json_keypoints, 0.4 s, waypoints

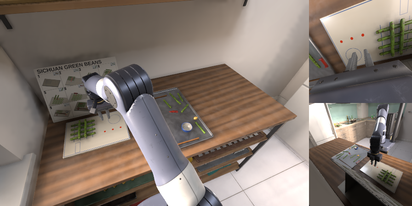R 582 224 77, 0 0 -100, -4 100 0, 23. Base. Camera 20 130 674, 68 -22 -70, -30 -95 0
{"arm": {"points": [582.2, 224.6, 197.5, 582.6, 202.6, 77.6, 581.0, 245.7, 77.4]}, "base": [0.0, 0.0, 0.000]}

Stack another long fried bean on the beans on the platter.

{"arm": {"points": [579.4, 71.2, 197.6, 579.9, 49.2, 77.7, 578.0, 92.2, 77.5]}, "base": [0.1, 0.1, 0.000]}
